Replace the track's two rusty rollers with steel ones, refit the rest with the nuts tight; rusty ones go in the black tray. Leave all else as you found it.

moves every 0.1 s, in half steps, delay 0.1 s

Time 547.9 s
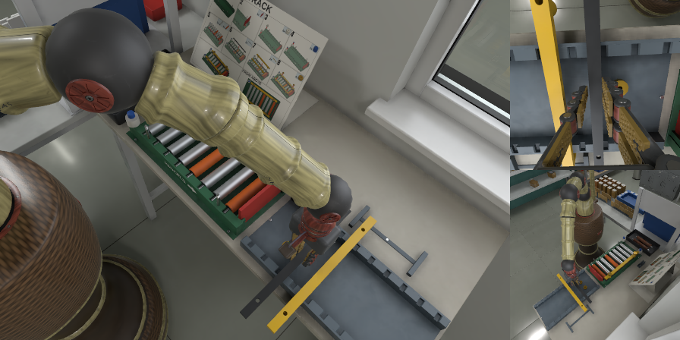C557 R538710329500600500430500571020e458572331

hold
hold
hold
hold
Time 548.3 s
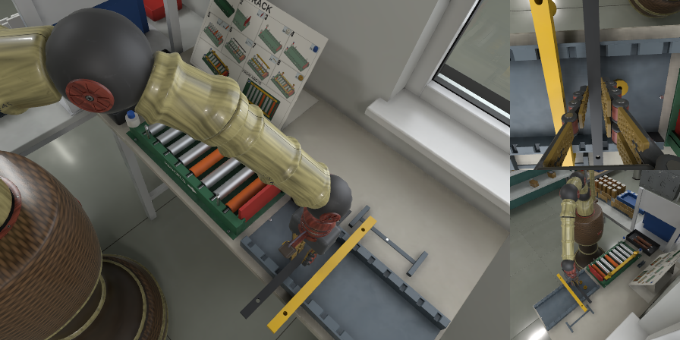C557 R538710329500600500430500571019e458572331

R496482499
R496458499
R498428502
R496406503500498500500
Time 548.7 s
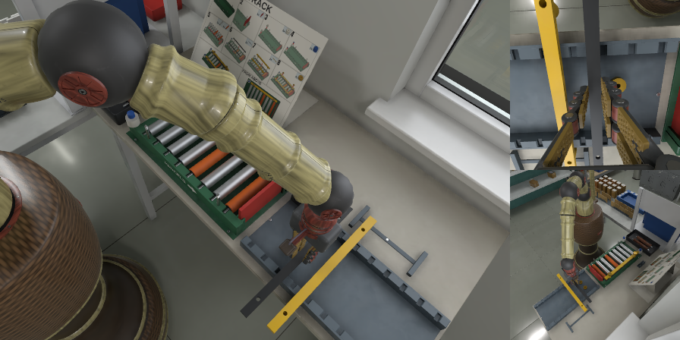C557 R538705329501600500430501571019e457569331

R486402516500490500500
R469416538500478500500
R452444558500468502500
R447470566500464502500
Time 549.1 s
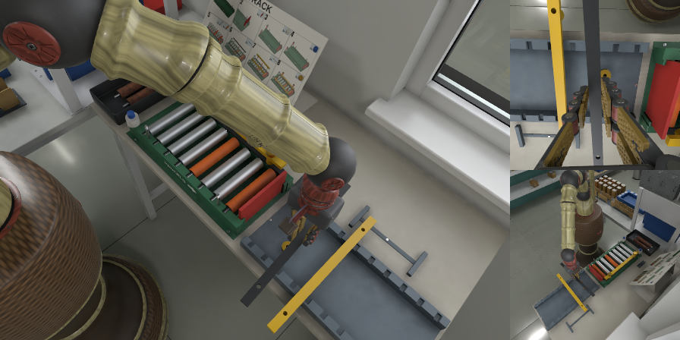C557 R534687334501600500423501563019e449558333

R445490567500462502500
R445496567500462500500
R445496567502460500500
R445494567502460500500
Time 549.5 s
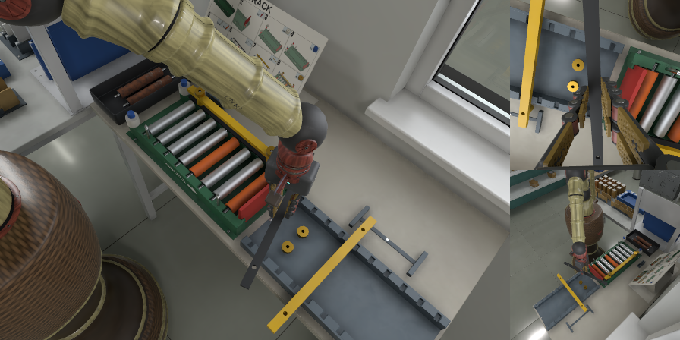C557 R522685351501600499407501537019e440550342

R445496567500462502500
R445496567500462500500
R445496567500462500500
R443496565502462500500
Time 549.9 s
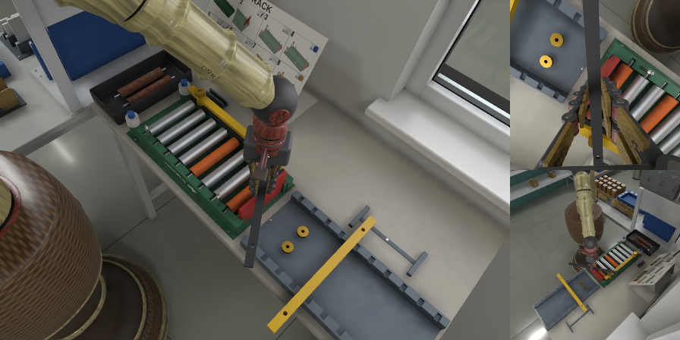C557 R511685365501600499400502509019e434546348

R441496565502462502500
R439496563502462502500
R436496558500462500500
R431496553500462500500
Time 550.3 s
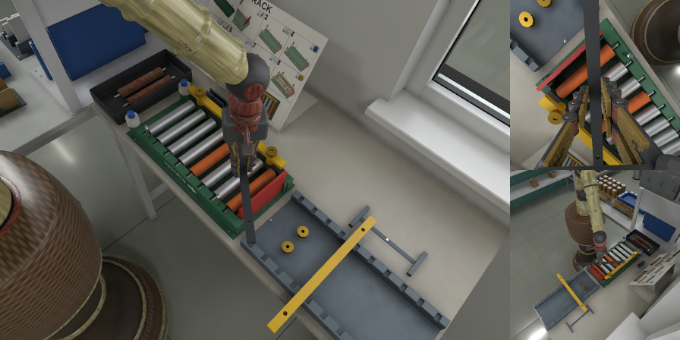C557 R500685377501600499401501485019e429544353

R424496545502462500500
R421496536502462500500
R416496523502462502500
R412496511500462502500
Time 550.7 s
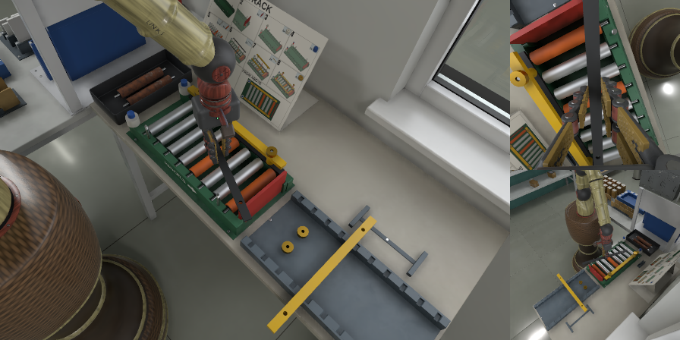C557 R485686386502600500409502458019e420540356

R411496505500462500500
R411500501502462500500
R426510498502468502500
R450524498500478502500
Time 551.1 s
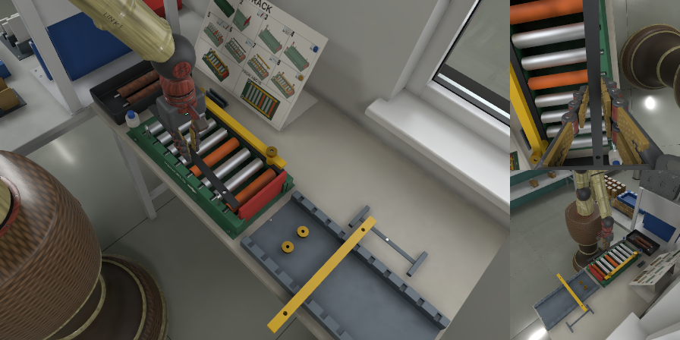C557 R467686387502600500424502435019e410535356

R474526499500488502500
R490516501
R498502500
hold
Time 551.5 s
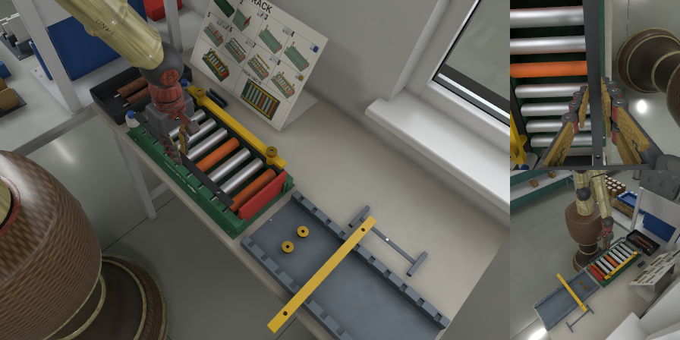C557 R462691388501600500429501429019e409536357

hold
hold
hold
R498498500
R498500498
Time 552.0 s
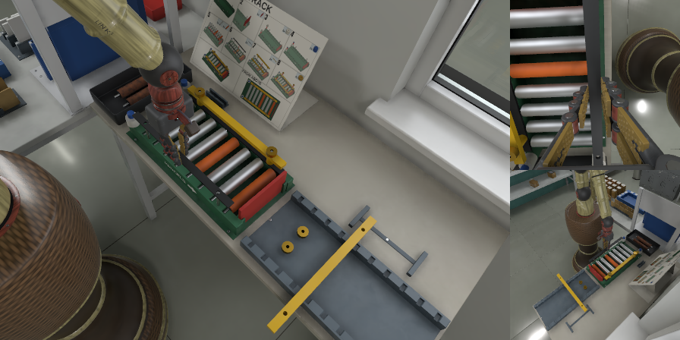C557 R462691387501600500429501430019e409536357

hold
hold
R498496500
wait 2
R496500499
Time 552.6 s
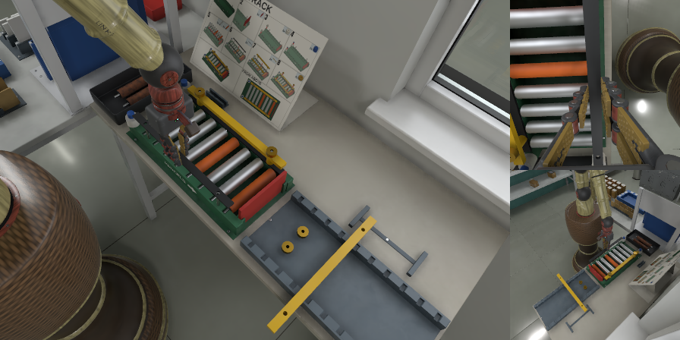C557 R462691387501600500429501430019e409536357

R496504499500500502500
R496510499
R500514500
R498510498
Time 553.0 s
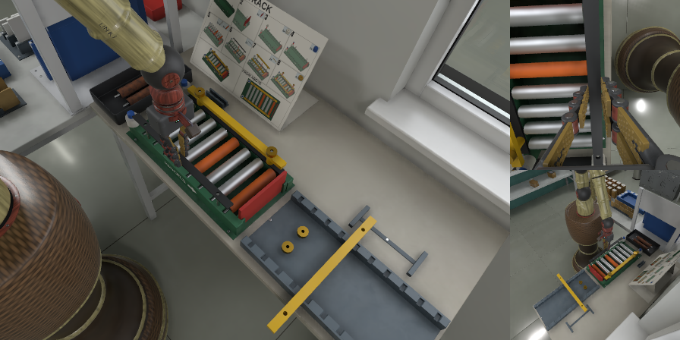C557 R462693387500600500429500430019e411537358

hold
R496496498500500498500
hold
hold
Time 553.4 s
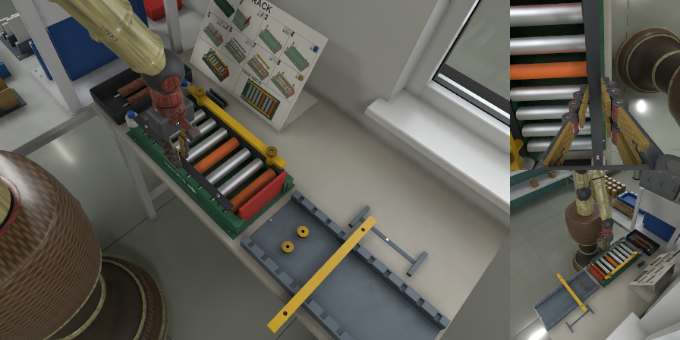C557 R462694387501600500429501430019e411538358

R500508500
R500516500
R498514498
hold
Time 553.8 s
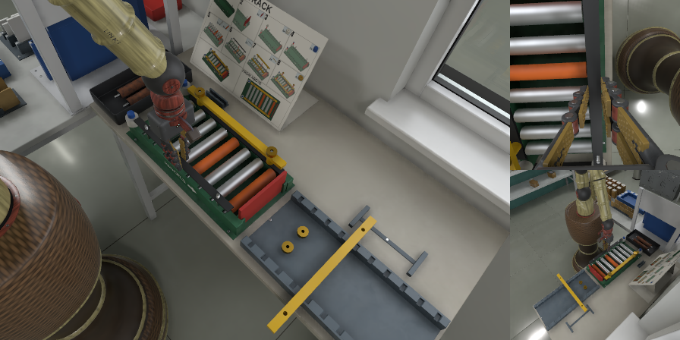C557 R462697387501600500429500430019e413540359

hold
hold
R498516500
R500534500
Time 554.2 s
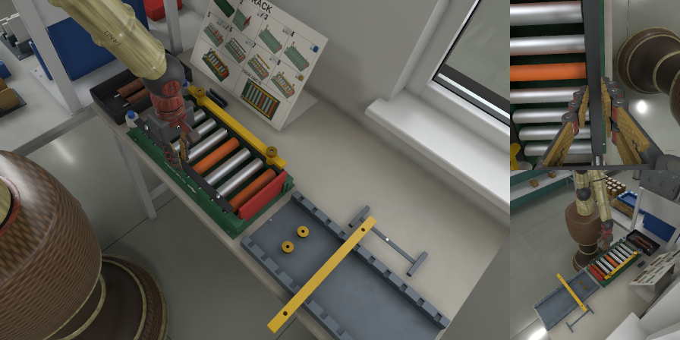C557 R462697387501600500429501430019e413539359

R498542500
R500534500
R498518498
hold
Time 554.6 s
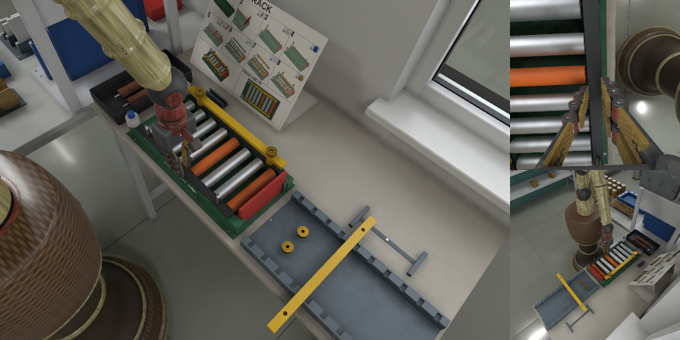C557 R462705387501600500429500430019e418545362

hold
R498500500500500500517
R498500500
hold
hold
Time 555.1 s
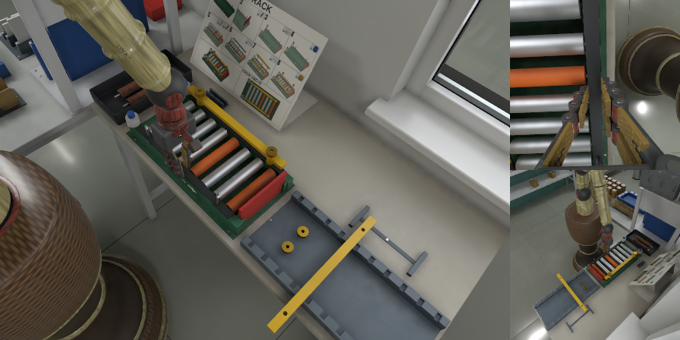C557 R462705387501600500429500430020e418545362

hold
hold
R496492498
R498474498
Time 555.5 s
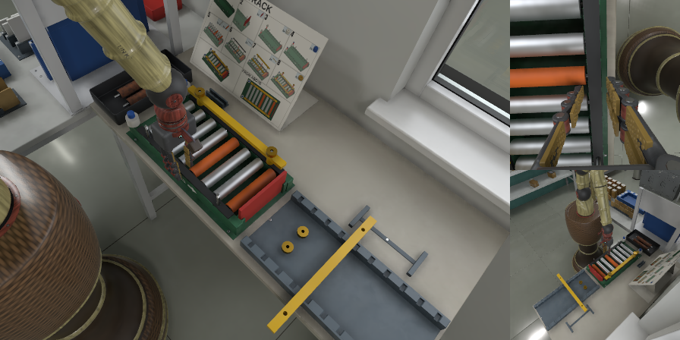C557 R462706387501600500429501430036e418545362

R500450498
R509426493500504500500
R522414485500512500500
R545430467500522500500
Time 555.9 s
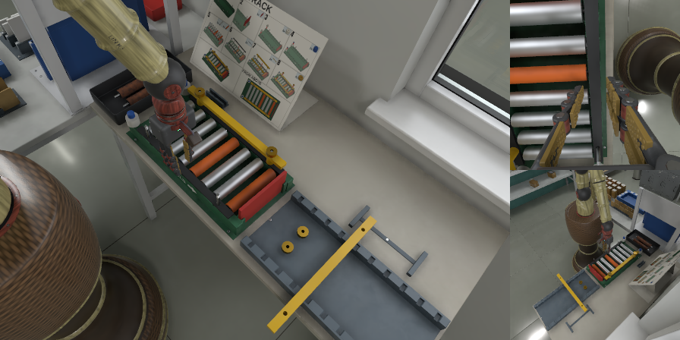C557 R463695386501600500428501431036e411537357

R562456454500532502500
R573482447500536502500
R578492446498538500500
R574498445498538500500
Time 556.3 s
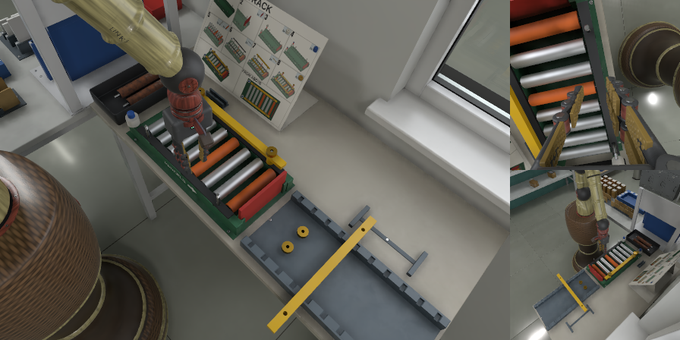C557 R476687377500600501414500449036e416537352

R572496445498538500500
R570498445498536500500
R572498445498536498500
R571498447498538498500
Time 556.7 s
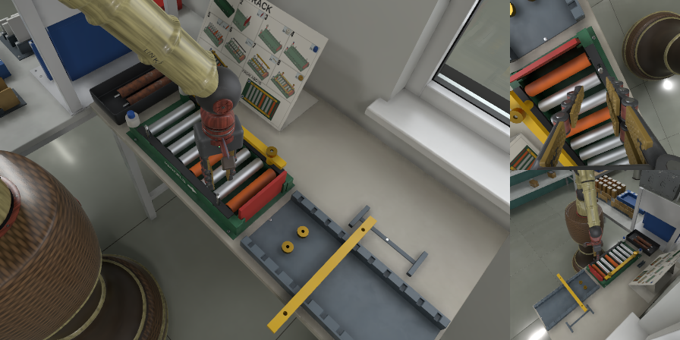C557 R492687366499600500404499474036e425541347

R571496447498538498500
R571496447498536498500
R571496447498536498500
R571498447500536500500
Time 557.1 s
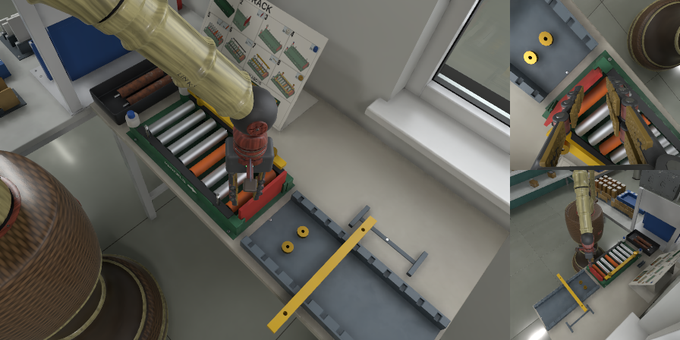C557 R508687354500600500400500500036e434546342

R571498447500538500500
R571496447498538498500
R569496447498536498500
R571496447498536498500
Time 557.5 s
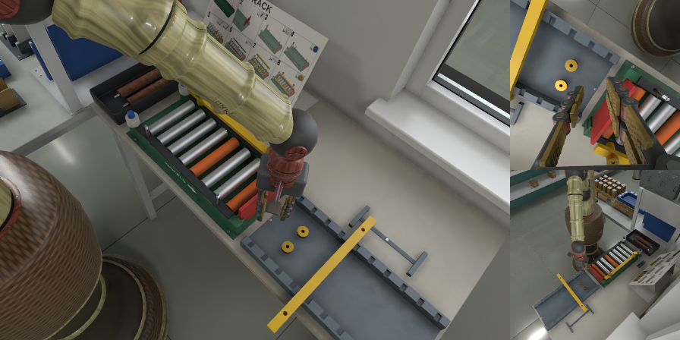C557 R521687344499600500403499524036e441551338

R571498447500538498500
R573496447500538498500
R571498447498536498500
R571502447498536498500
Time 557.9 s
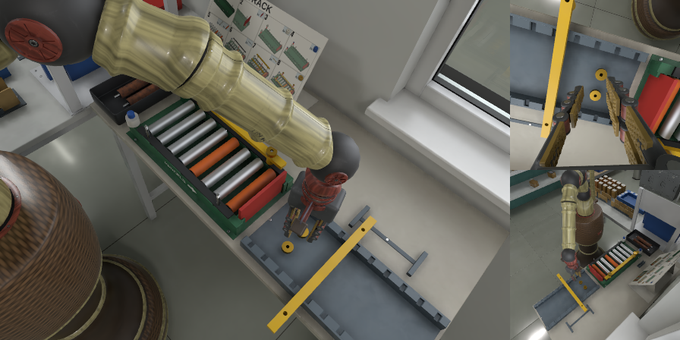C557 R537687333499600500413499549036e450559333

R567514450498536498500
R550544460500528498500
R530572474500516498500
R511574489
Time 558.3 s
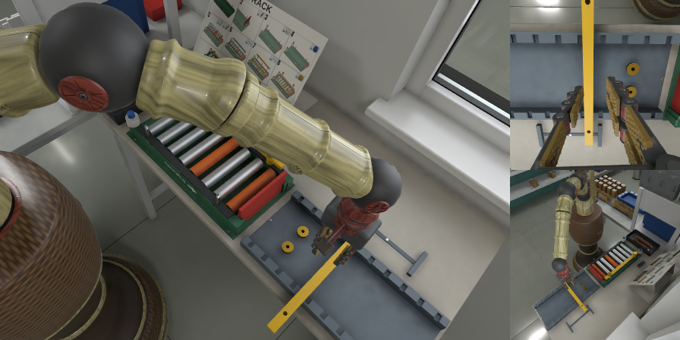C557 R551691323499600500427499569036e460570328

R502554498498502498500
R496528501
hold
R496498499
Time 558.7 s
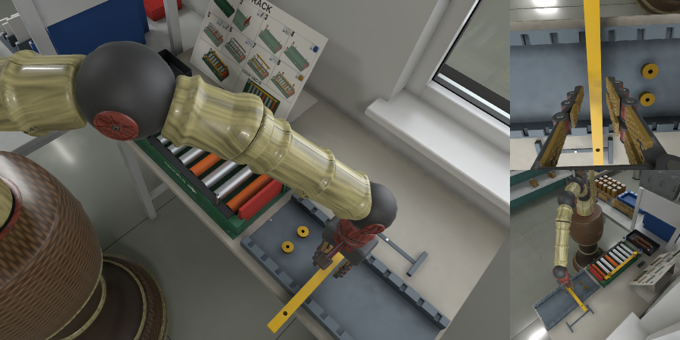C557 R553704322499600500430500571036e464579327

hold
hold
hold
R496510499
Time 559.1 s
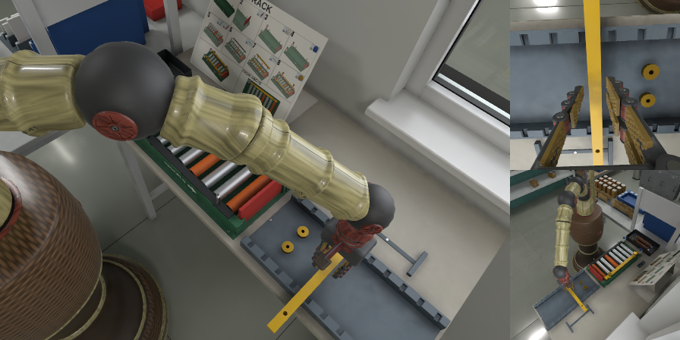C557 R553704322500600500429500571036e464579327

R496524499
R496530499
R498522500
R498508500
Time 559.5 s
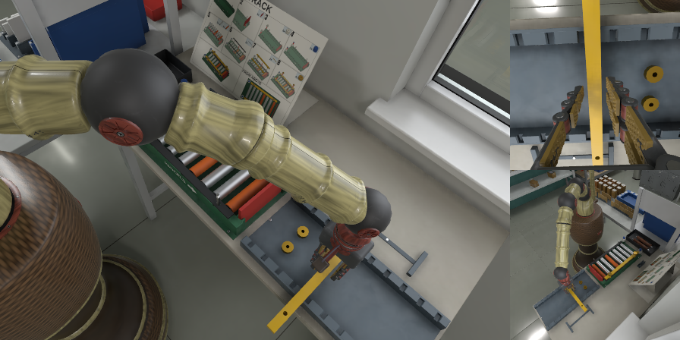C557 R553709322499600500429500571036e465581327

hold
hold
R496496499
hold
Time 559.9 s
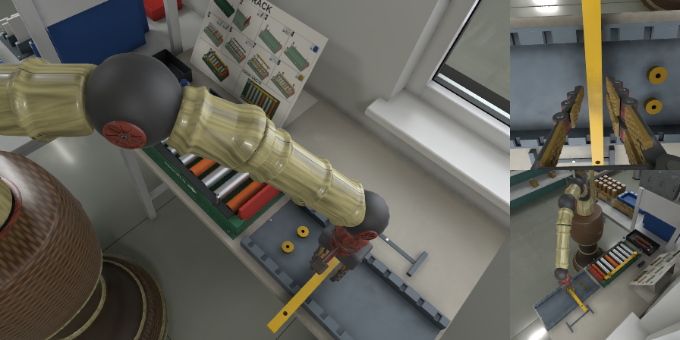C557 R553710322500600500429500571036e466582327

hold
R498496500500500500474
hold
hold
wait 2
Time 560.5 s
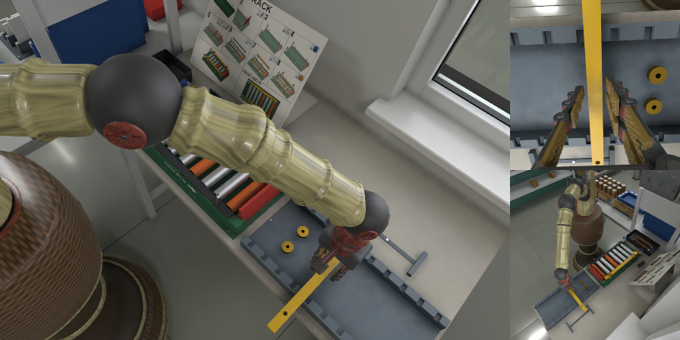C557 R553711322500600500429500571029e466582327

hold
hold
hold
hold
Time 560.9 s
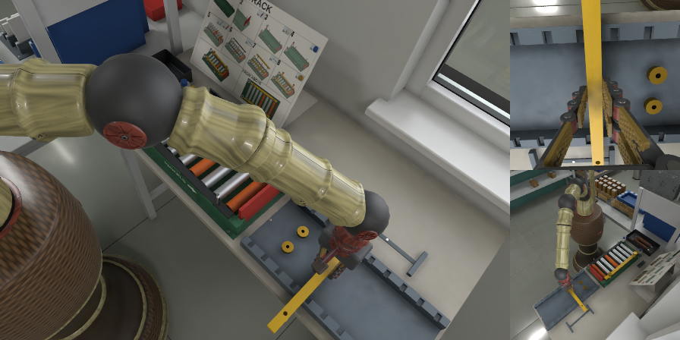C557 R553711322500600500429500571022e466582327

hold
R496484499
R498462500
R498432500
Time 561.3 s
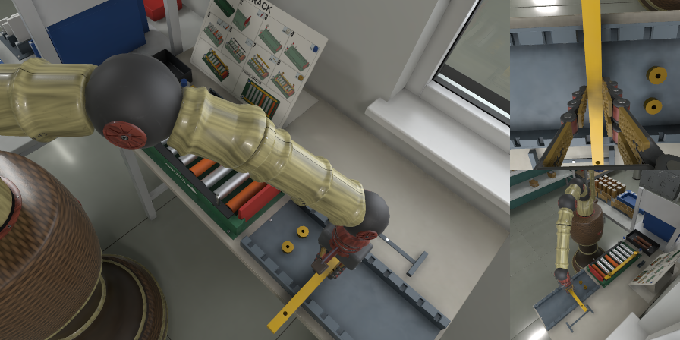C557 R552709322499600500429500571021e465581327

R498406502
R489396509502496500500
R477394521502488500500
R461412539500480500500
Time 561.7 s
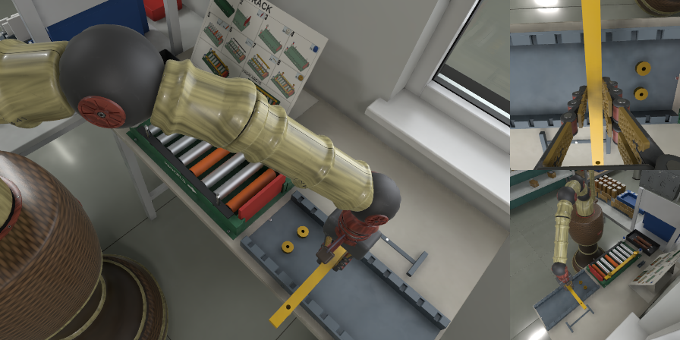C557 R552694322500600500429500570021e461572328

R446438558500470500500
R437466568500466500500
R434482570500464502500
R434490570500464502500
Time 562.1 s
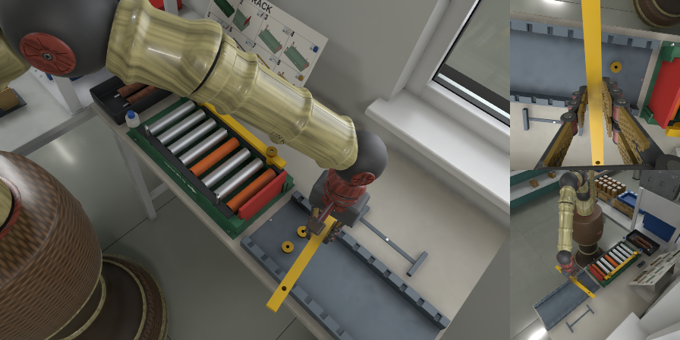C557 R542681333501600500417501555021e451558333

R432496570500462502500
R432496570502462500500
R430494570502464500500
R432494570502464500500
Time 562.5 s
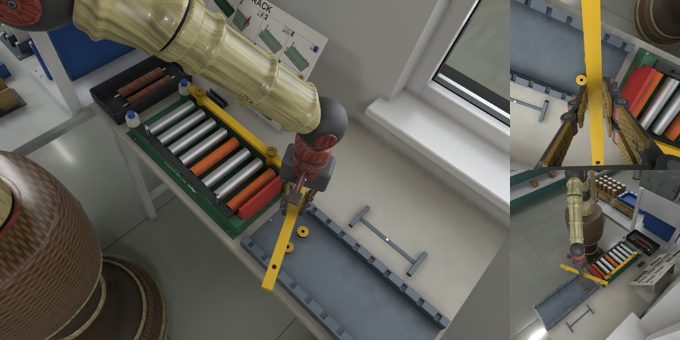C557 R527681350501600500404501527021e441550342

R432496570500464500500
R434496570500464500500
R432494570500464500500
R431494568502462502500
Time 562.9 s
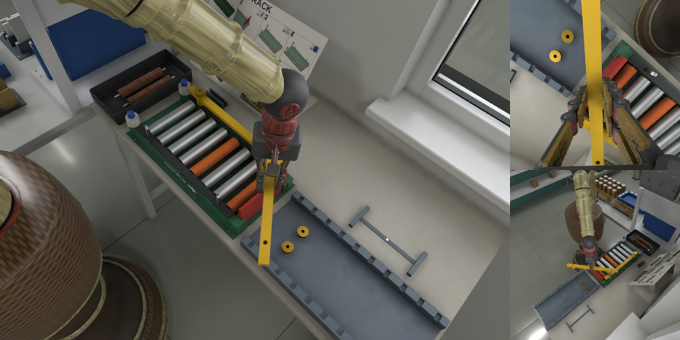C557 R516681363501600499400501505021e435546347

R431494566502462502500
R428496561502464500500
R422496556500464500500
R417494550500464500500
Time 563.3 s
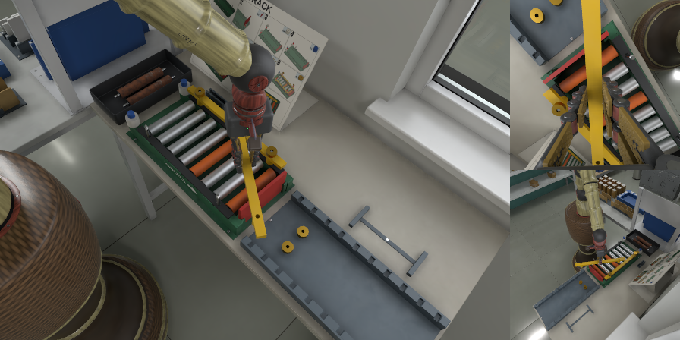C557 R502681377501600500403501478021e426542353

R412494541502464502500
R408496528502464502500
R405496514502464500500
R402496505502464500500
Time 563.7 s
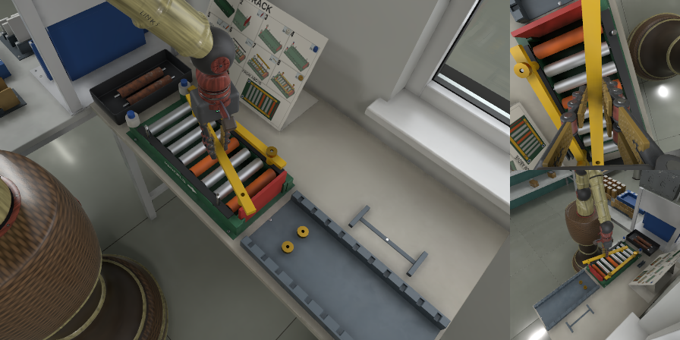C557 R484680386501600500412501453021e416537355

R401500499500464502500
R419508500500470502500
R450524500500480502500
R476526499500490502500
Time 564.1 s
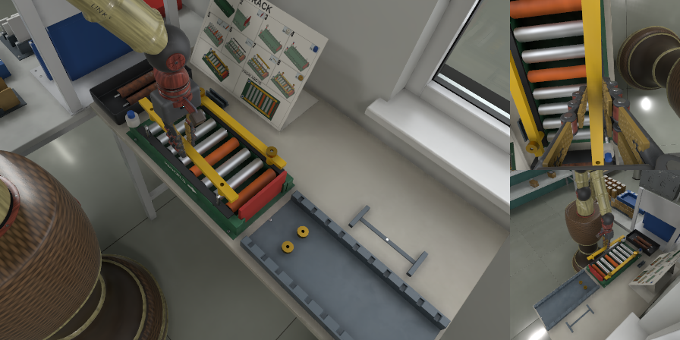C557 R465681387502600500426501432021e405533354

R492516499
hold
hold
hold
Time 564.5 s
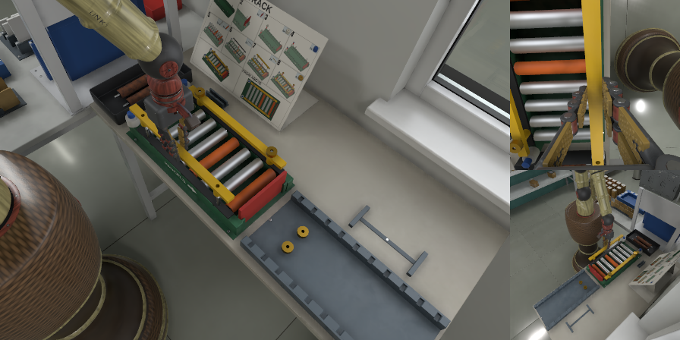C557 R462686387500600500429500429021e406534355

hold
hold
R500500500500500498500
R500502500
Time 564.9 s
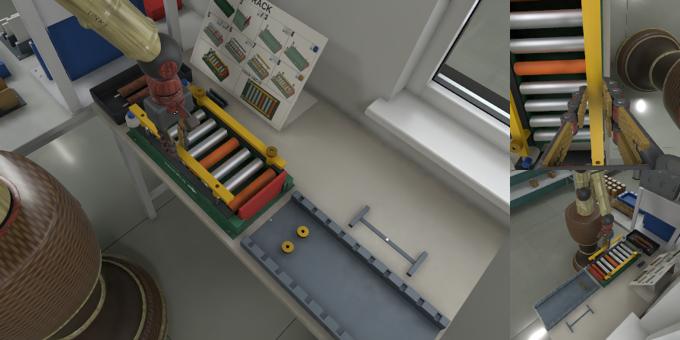C557 R462686387501600500429501429021e406534355

hold
hold
hold
R496500499
R496504499498500500500
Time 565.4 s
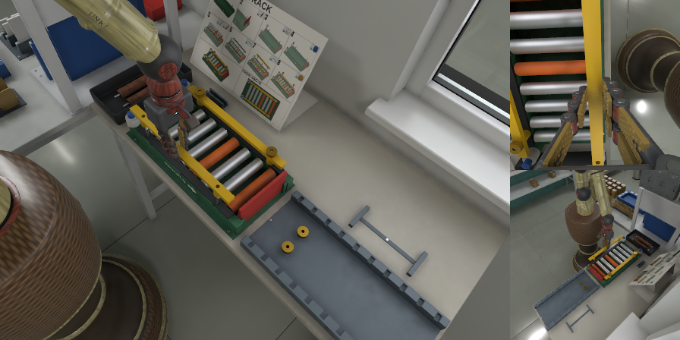C557 R462686387501600500429501429021e406534355

R496510498
R498512498
R498508498
hold
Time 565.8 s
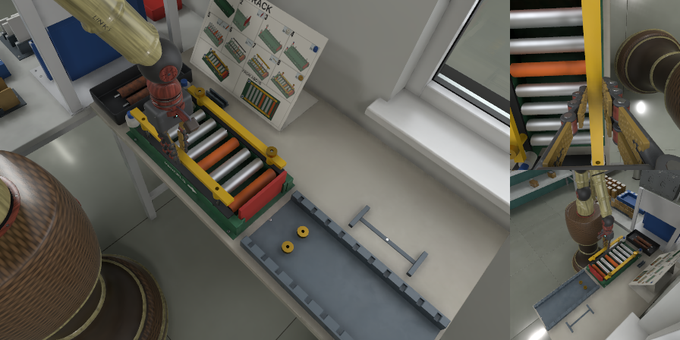C557 R462689387501600499429500429021e408535357

hold
R498496500
R498498500
R498508500
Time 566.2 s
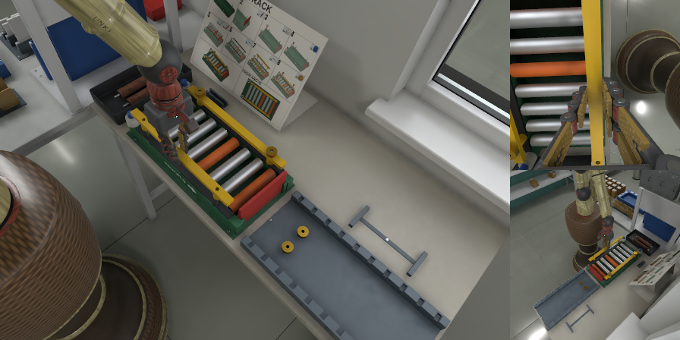C557 R462690387501600499429501429021e408536357

R500514500
R498512498
R498502498
hold
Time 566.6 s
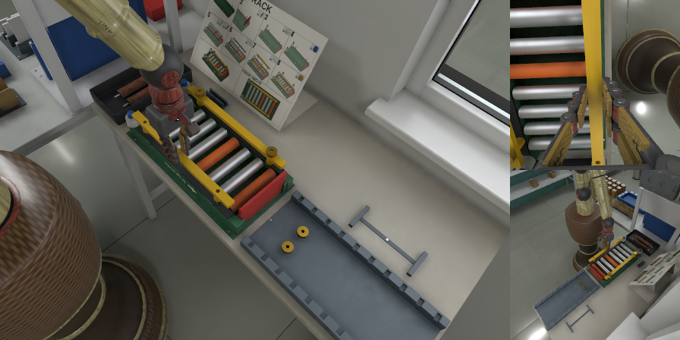C557 R462692387501600499429500429021e410537358

hold
R498512500
R498528500
R498534500
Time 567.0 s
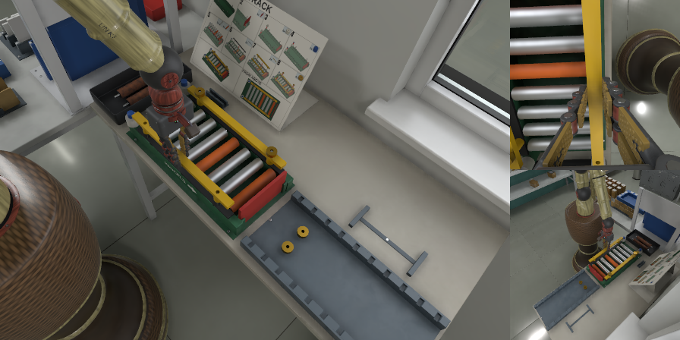C557 R462694387501600499429500429021e410538358

R500526500
R498514498
hold
hold
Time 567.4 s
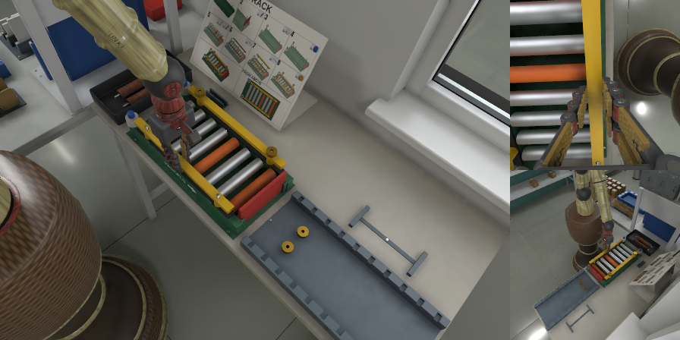C557 R462699387501600499429501429021e414541360

R498500500500500500521
hold
hold
hold
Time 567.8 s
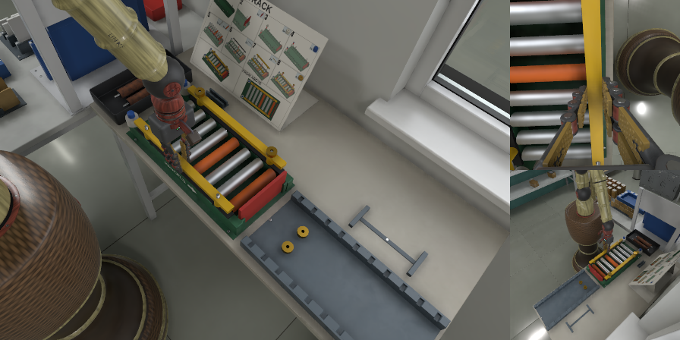C557 R462699387501600499429500429023e414541361

hold
hold
R496496498
hold
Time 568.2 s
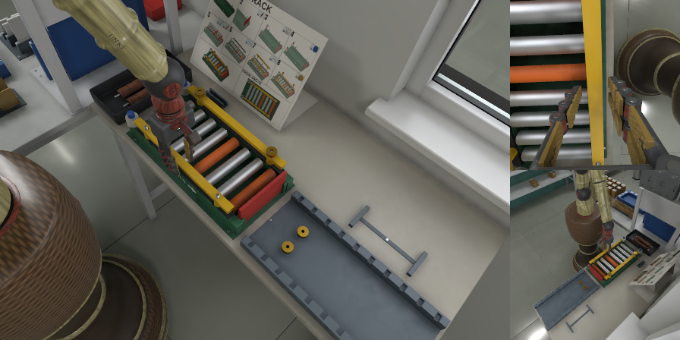C557 R462700388501600499429501429042e414541361

R498484498
R500462498
R513442492500508498500
R537436481500522500500
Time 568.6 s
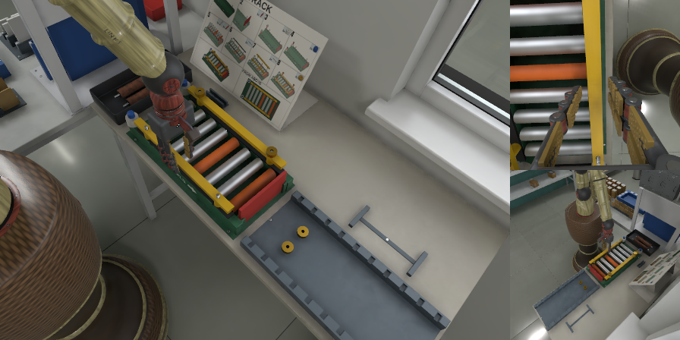C557 R462695387502600499429501430042e412539359

R565448466500538500500
R588474457500550502500
R599494452500554500500
R601500451500556500500
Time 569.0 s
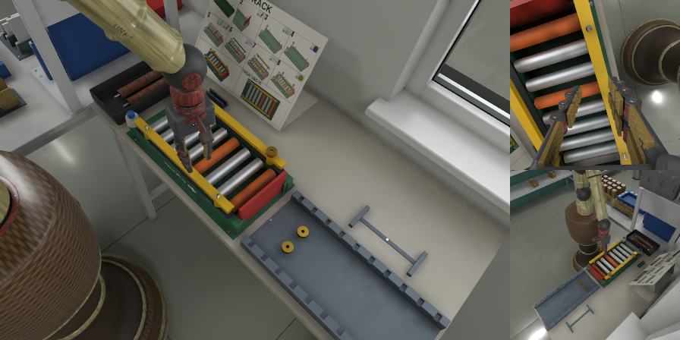C557 R477687380501600500412501453042e414537354

R597496450500556500500
R595496450498556498500
R595496452498556498500
R595498452498556498500
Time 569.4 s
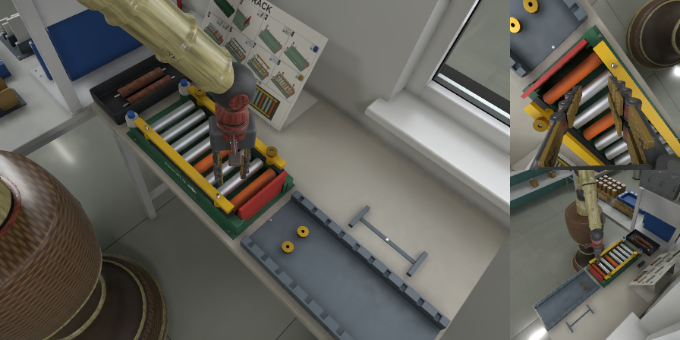C557 R498687370500600499400500491042e426542350

R597498452500556498500
R597496452500556498500
R597496452498556498500
R597496452498556498500
